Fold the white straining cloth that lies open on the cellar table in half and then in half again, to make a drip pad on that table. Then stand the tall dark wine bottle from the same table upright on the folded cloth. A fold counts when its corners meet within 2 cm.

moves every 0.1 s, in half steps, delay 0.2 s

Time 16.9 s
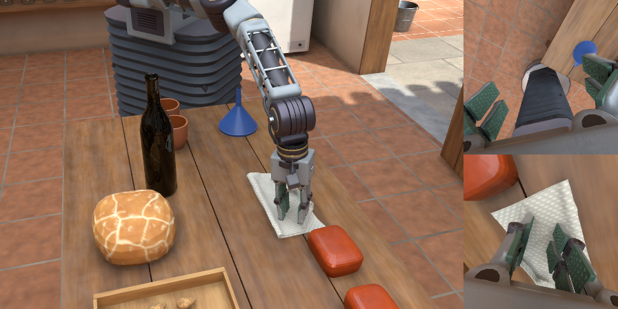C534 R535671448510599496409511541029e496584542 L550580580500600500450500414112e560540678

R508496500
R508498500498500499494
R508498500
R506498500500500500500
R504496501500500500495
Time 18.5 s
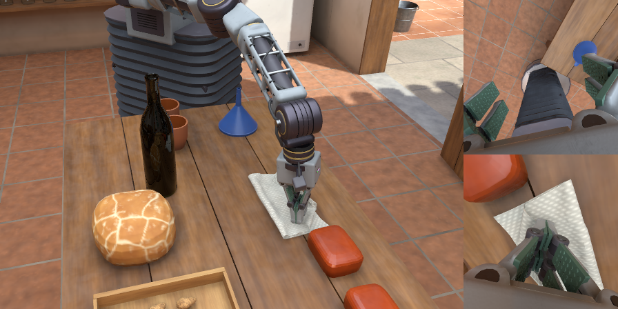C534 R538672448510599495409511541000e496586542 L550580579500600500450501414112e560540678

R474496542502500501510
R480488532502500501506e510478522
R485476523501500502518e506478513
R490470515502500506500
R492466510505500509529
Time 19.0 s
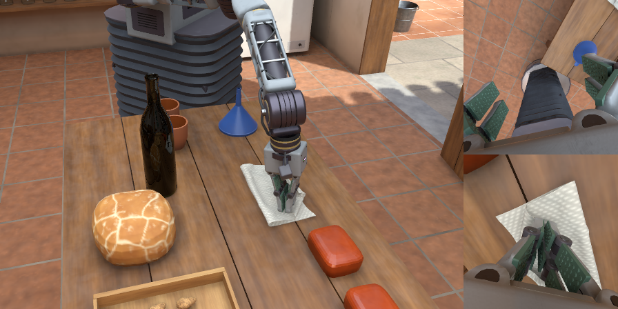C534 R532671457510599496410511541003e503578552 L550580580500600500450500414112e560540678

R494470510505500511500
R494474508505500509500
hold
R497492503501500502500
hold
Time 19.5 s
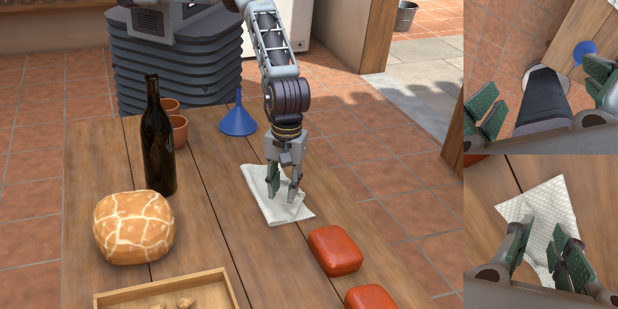C534 R530665459504600498409504541032e503575554 L550580580500600500450500414112e560541678

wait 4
R501496502
hold
hold
hold
R503510497500498500500
R510524491500496500500
R508532492500496500500
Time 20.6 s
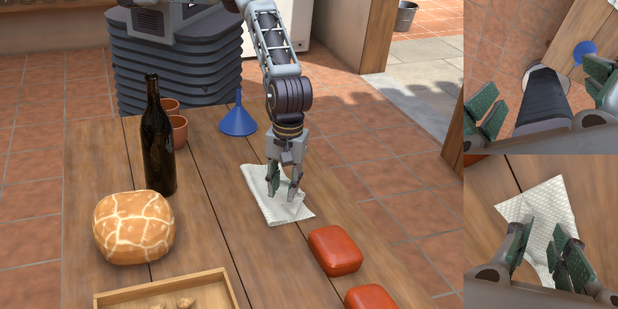C534 R530664459502600499409503541032e503575553 L550580580500600500450500414112e560541678

R505528495
R500516500
hold
hold
hold
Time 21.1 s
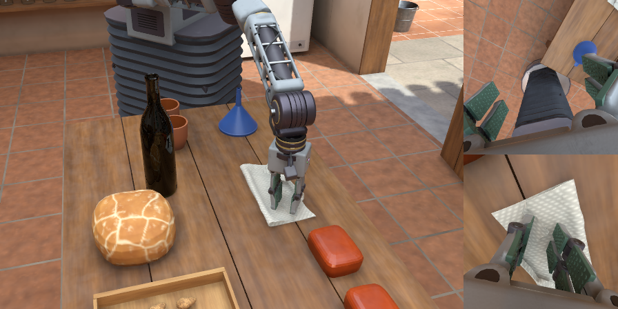C534 R532671457502600499408502539032e502581550 L550580579500600500450501414112e560541678

R502498501500500500490
R506498500500500500490
R508500500500500500490
R506500498498500501490
R508500498498500501490
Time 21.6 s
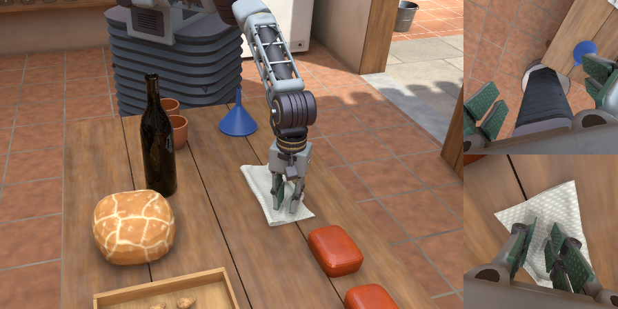C534 R533671457502600499408503539025e501582549 L550580580500600500450500414112e560541678

R508502498500500500494
R506502498500500500495
R504502501
R504500501
hold
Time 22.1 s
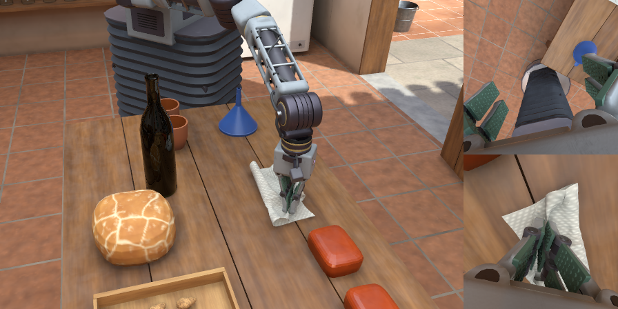C534 R535672456502600499408502539003e500584548 L550580580500600500450500414112e560541678

hold
hold
hold
R502484501499500498500e493494496
R508468500499500496500e492484494
R517458495496500493500
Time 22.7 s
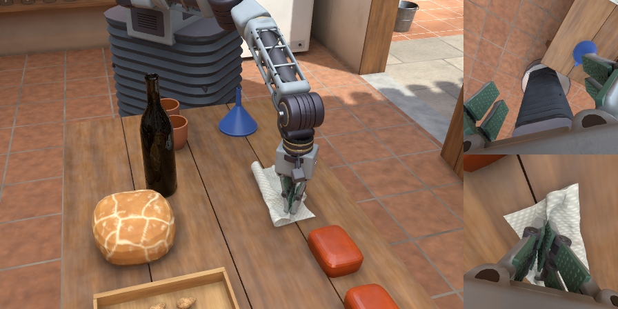C534 R536672455502600499408502539003e500585547 L550580580500600500450500414112e560541678

R523464494495500491500
R525478493495500489500
R523496492495500491500
R519514493496500493500
R515522496496500493500
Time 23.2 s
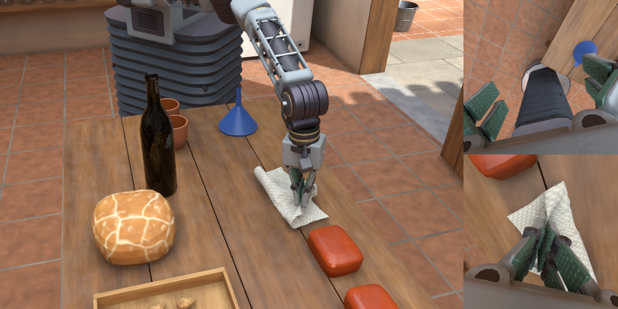C534 R541665454508600497408509539003e500580547 L550580580500600500450500414112e560540678

R508514500
hold
hold
hold
hold
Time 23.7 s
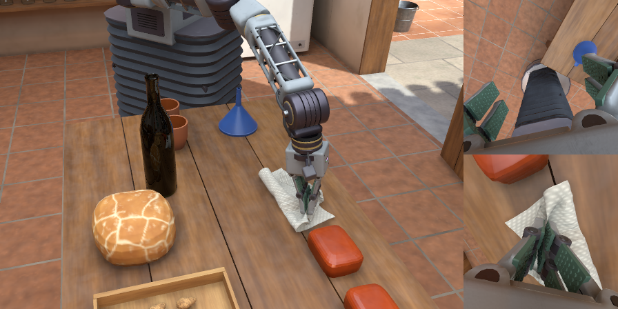C534 R544669452513599494409514539003e499583545 L550580580500600500450500414112e560540678

R486498510502500506500
R473498515505500511500
R465500518506500515500
R465502518506500513500
R471510516505500509500
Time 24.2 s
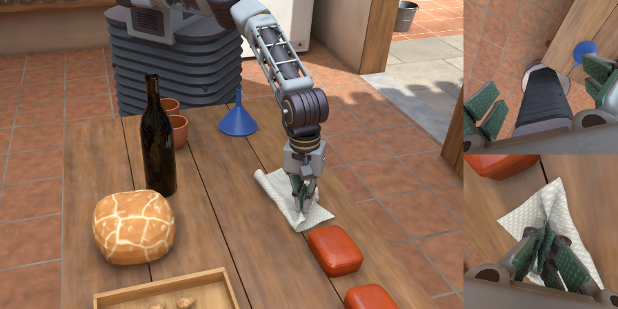C534 R541669453508600496408509539003e499583546 L550580580500600500450500414112e560540678

R480514511501500504506
R486510508
R489500507500500500512
R489502507e495498495
R489502507500500500510
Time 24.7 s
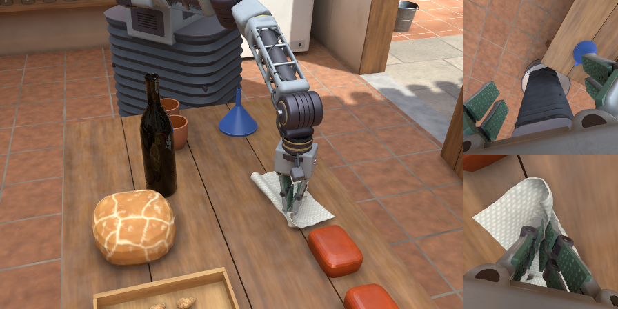C534 R535671456503600498408503539011e501584548 L550580580500600500450500414112e560540678

R487500507
R490500509501500502509
R489500507
R489500507
hold
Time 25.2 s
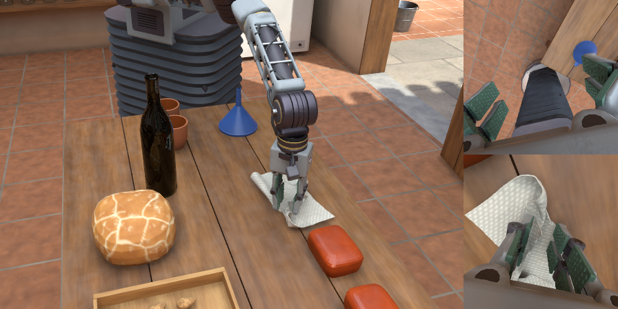C534 R533671457502600499408503539033e501581549 L550580580500600500450500414112e560540678

R495500505500500500500
hold
hold
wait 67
R499488504500500500504
R499474504500500500508
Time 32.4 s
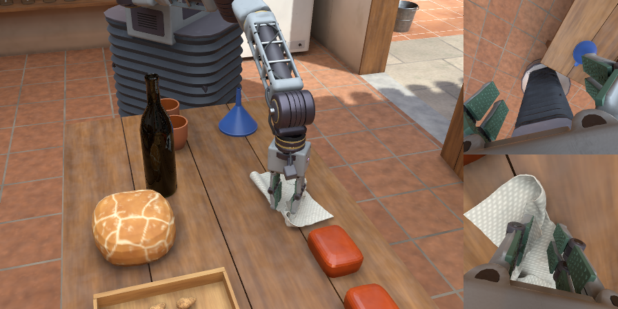C534 R532671457503600499408503539034e502580550 L550580580500600500450500414112e560540678

R499458502
R499452502500500500504
R499454504
R499464504
R499476502
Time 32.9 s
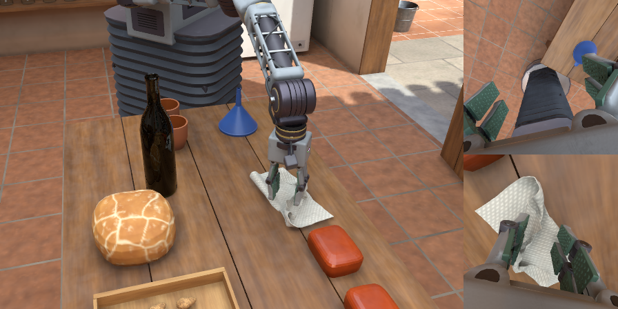C534 R532664457503600499408503539045e502577551 L550580580500600500450500414112e560540678

hold
hold
hold
R500498515501490502500
R501498527501480502505e505494511
R502498539501472502500e510486522
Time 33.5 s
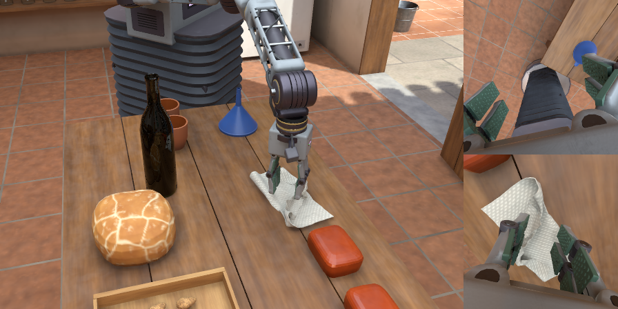C534 R532661457503600499408503539045e502575552 L550580580500600500450500414112e560540678

R501496543499466502507
R502498545499462502500
R502500547501462502503
R502498545501462504500
R502498545501462504503e510488528
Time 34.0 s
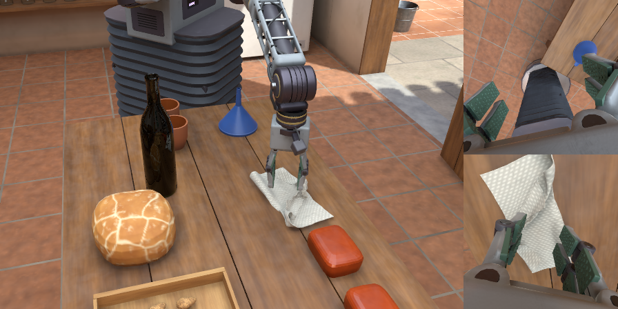C534 R532661464501600499402501518053e506571559 L550580580500600500450500414112e560540678

R502498545501462504500e508486529
R502498545501462502503e509490527
R502500545501464502500e510494530
R502500545501464502500e508490529
R502500539499468504500e506492523
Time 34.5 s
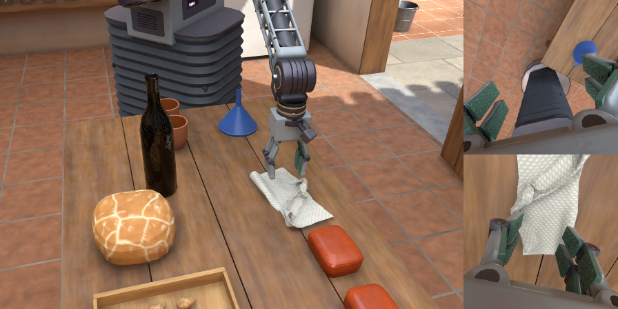C534 R533662476499600499401499483061e509566569 L550580580500600500450501414112e560541678

R502498531501476502500e504496515
R499496519501486502500
R498496509500496500503
R499496502500500500503
hold
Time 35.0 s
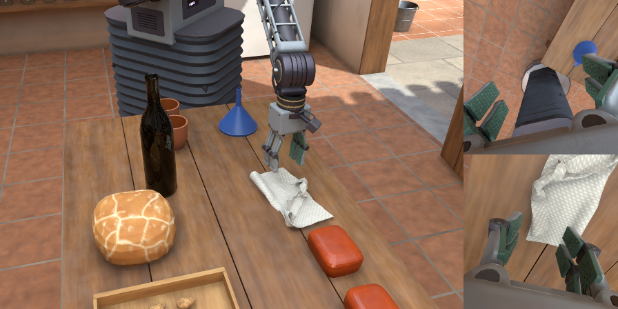C534 R533662485498600499410498456062e510563576 L550580580500600500450500414112e560541678

hold
hold
R491504515500500500485
R486514526500500500477
R487524528
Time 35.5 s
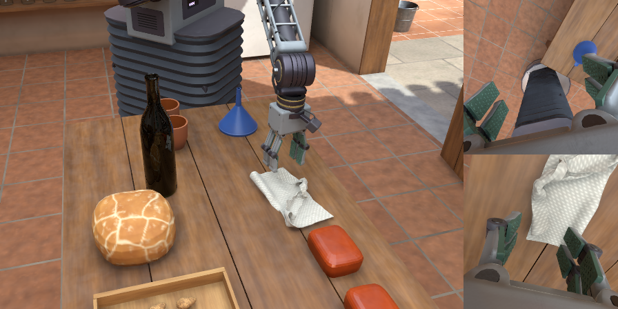C534 R533662485498600499410498456065e510563576 L550580580500600500450500414112e560541678

R489528522
R489528511
R488522503
R484510496e495502483
R482500494e495500483
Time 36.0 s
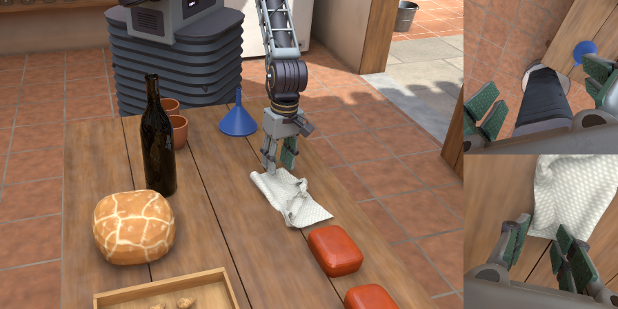C534 R530669490498600499410498456042e512564579 L550580580500600500450500414112e560541678

R486494495
hold
hold
hold
R499502504
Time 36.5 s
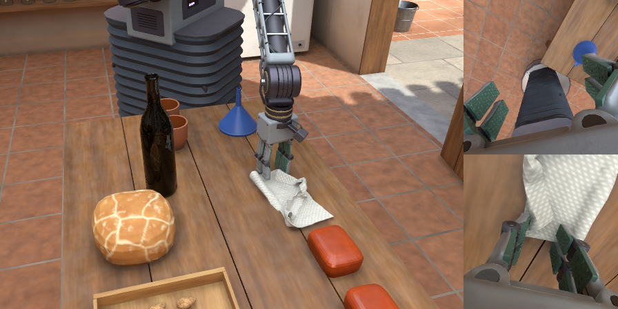C534 R527671488498600499410498456042e511564577 L550580580500600500450500414112e560541678

R499506502500500500505
R496506501
R494506500500500500512
R494506500
R492506500500500500508
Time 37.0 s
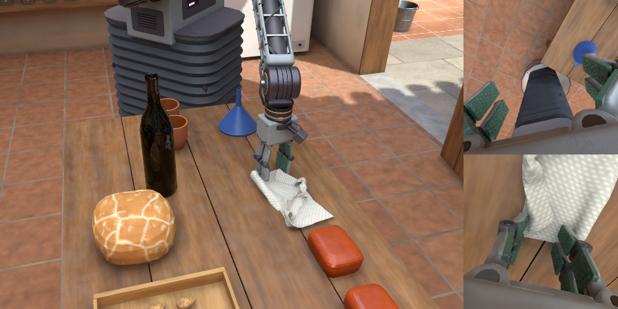C534 R527672488498600499410498456049e511565576 L550580580500600500450500414112e560541678

R489506499
R492506500500500500507
R489506499
R489504499501500502508
R489506499
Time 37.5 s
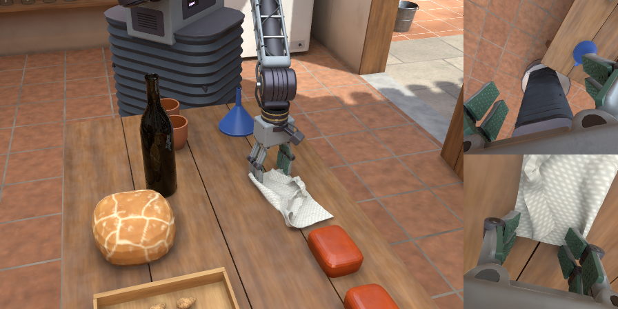C534 R525672487499600499410499456069e511564575 L550580580500600500450500414112e560541678

R492504500
R492504500499500502497
hold
hold
hold
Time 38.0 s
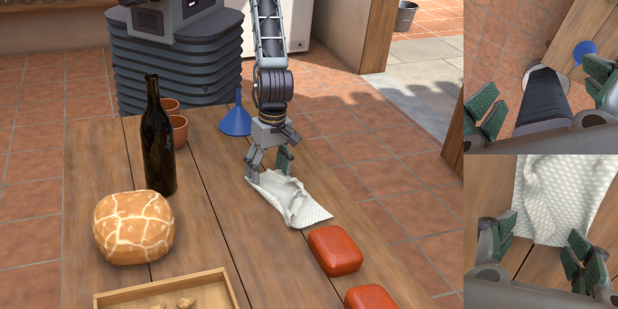C534 R524673487499600499410499456076e510564574 L550580580500600500450500414112e560541678

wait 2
R497486503
R496468501499500502490
R503460487498496501490
R506464476500494500471e491496475
R508476467502490499500
R510488466501490498471
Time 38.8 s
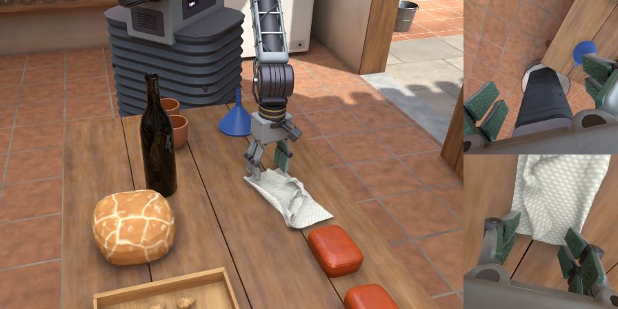C534 R524668486499600499411498455065e510563575 L550580579500600500450501414112e560541678

R509494464499490498500
R511494464499490498474
R511492464501488498500
R510494466501488498481
R507506471499492498500
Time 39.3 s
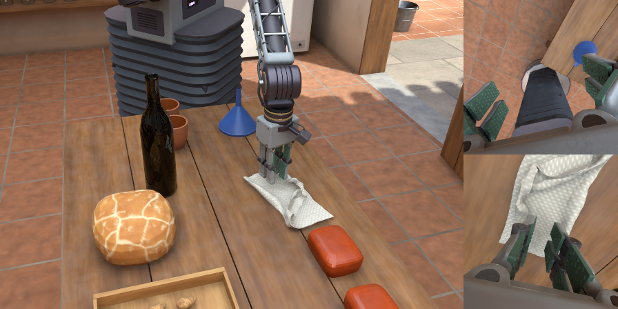C534 R527666476500600500415500448019e508564566 L550580580500600500450500414112e560540678

R507522480499494498500
R503532489e502548483
R501530498500498500509e504544491
R503518505
R506502509498500499519
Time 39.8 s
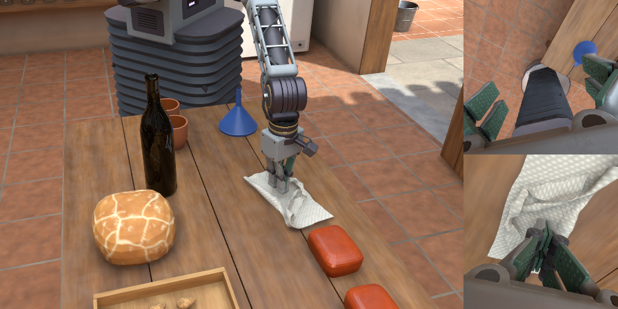C534 R529670469501600501419502442000e506571559 L550580580500600500450500414112e560540678

R507500511
R507502511500500500512
R509502510
R509502510500500500514
R509502512
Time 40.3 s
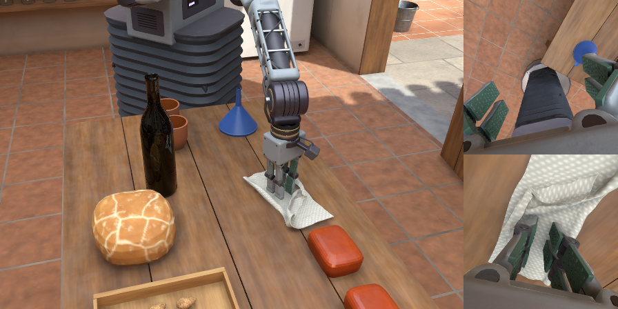C534 R531671470502600501419502441026e507573560 L550580580500600500450500414112e560541678

R509502512500500500514
R509502512
R509502512500500500514
R509502512
R511502511500500500513
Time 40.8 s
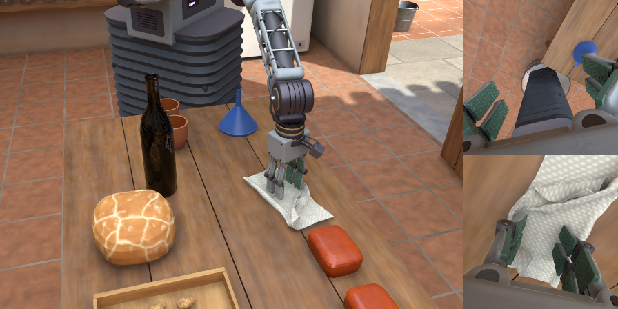C534 R533672472501600501419501441051e508574562 L550580580500600500450500414112e560541678

R511502511
R509502510
R505500509
hold
R501500504
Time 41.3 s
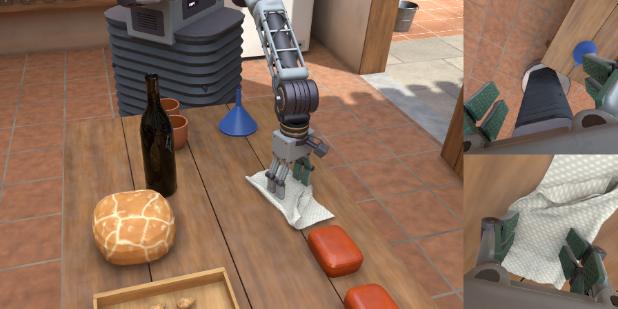C534 R536673474501600501419501441072e508575563 L550580580500600500450500414112e560541678

hold
hold
R499480504
R499462502500504500490e496482499
R497456497499514498500
R495468491499526498483
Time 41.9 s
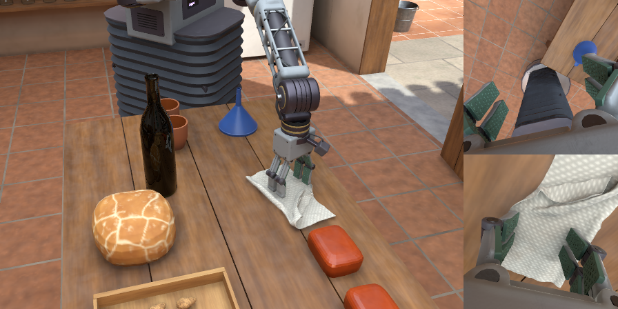C534 R536671474501600501419501441072e509574564 L550580579500600500450501414112e560541678

R494482487500534500500
R496492485500538500488
R495496483500540500500
R496496485499540498487
R496496485499538498500e491514482
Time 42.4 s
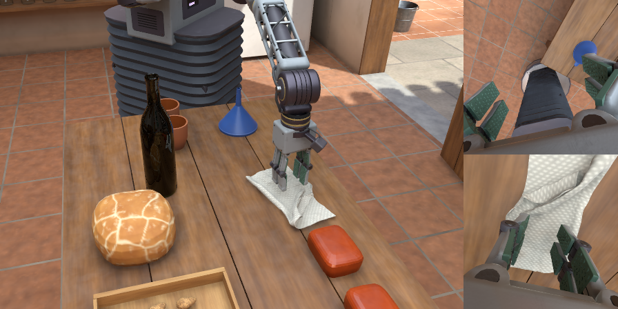C534 R536666471501600501406502465042e508572562 L550580580500600500450500414112e560540678

R496494485498538501487e490512480
R496494486500538500500
R494494485500540500488
R494496485499540498500
R496496485498538499487
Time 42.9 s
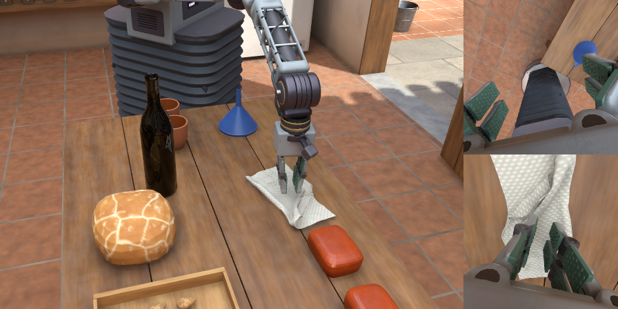C534 R535665466502600500400502499019e506575559 L550580580500600500450500414112e560541678

R496498486498536501500
R496504486500534500500
R495520491500524500500
R497532497499512498507e491524482
R502530501e492518484
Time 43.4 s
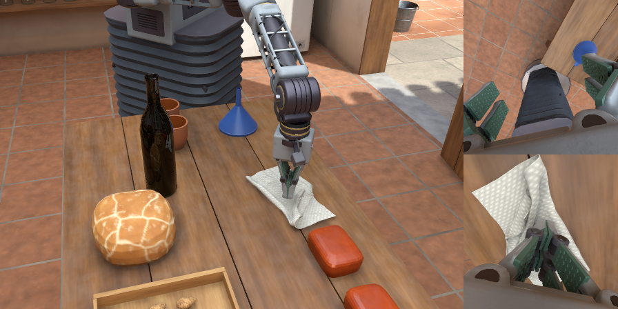C534 R534667461501600499405501532000e505579555 L550580580500600500450500414112e560541678

R504518501500500500515e492522484
R506504500e493522487
R506502500500500500514e494520491
R510502499e493516487
R510502499500500500514e491514488
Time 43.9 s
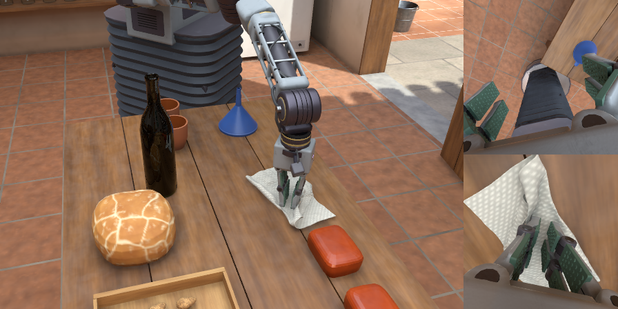C534 R535672460502600500406502534017e504582553 L550580580500600500450500414112e560540678

R512502499
R510502499498500501515
R510502499
R512502499499500498515
R512504499499498498500
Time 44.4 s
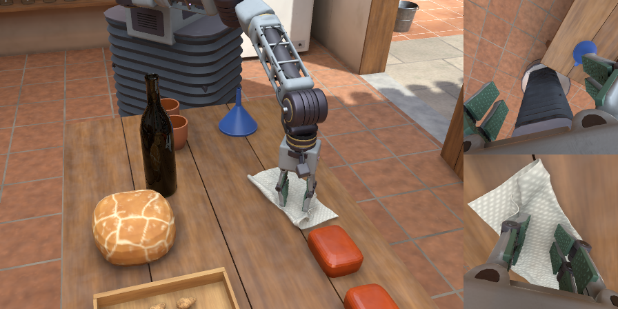C534 R538672459501600499406501535046e503584551 L550580580500600500450500414112e560540678

R512504499500498500514
R512504499
R510504497500500500513
R510504499
R512504499498500501514
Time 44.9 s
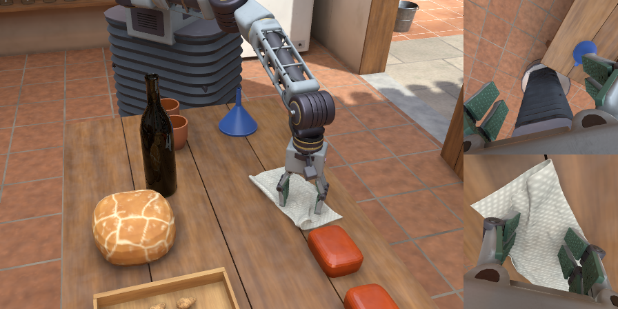C534 R541672458501600500406502534072e501587548 L550580580500600500450500414112e560541678

R512506499
R510506499500500500514
R510504499499500498500
R510504499
R504502501
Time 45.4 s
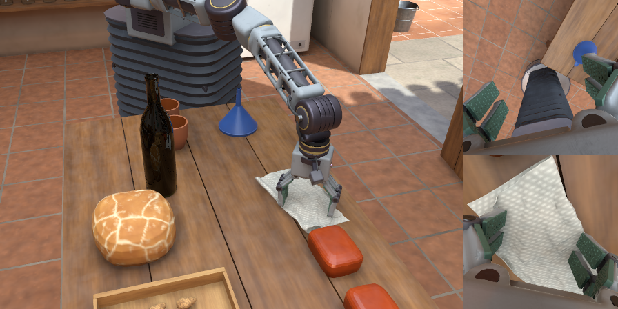C534 R544674457501600499406501534100e498591545 L550580580500600500450500414112e560540678

hold
hold
hold
R482500503
R463500500
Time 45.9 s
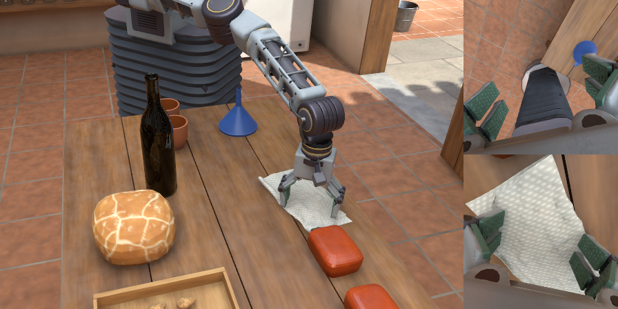C534 R546675456502600499406502534103e497593543 L550580580500600500450500414112e560540678

R448500497
R441500497e506484507 Le501506496
R441500497e503484505
R441502497500500500497e500488500
R445500496501500502509e496490499
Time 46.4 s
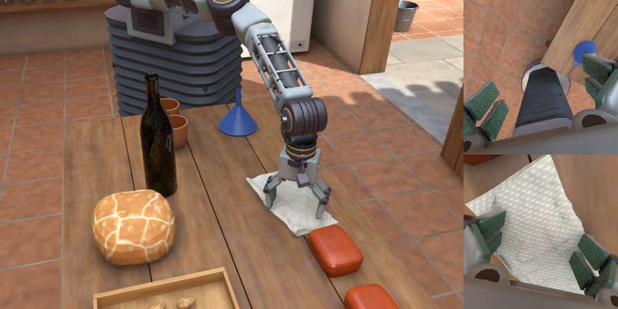C534 R537675455502600499406502534102e500588546 L550580580500600500450500414112e560541678

R452502498e496496499
R469502500
hold
hold
hold
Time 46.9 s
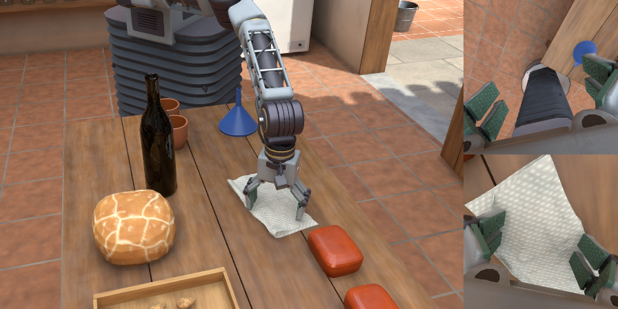C534 R526675454502600499406502535102e500584547 L550580580500600500450500414112e560541678

hold
hold
R495480503500498500490
R495458503500496500490
R495442505498484501490
R496442509498470501491
